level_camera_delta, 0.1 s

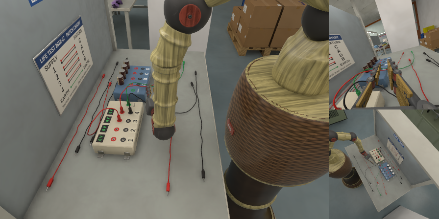R -55 580 774, -20 7 98, 94 29 17, 22. Base. Camera 730, 0 68 73, 100 0 0

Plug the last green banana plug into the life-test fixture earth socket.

R511500527496518507500 B500500500
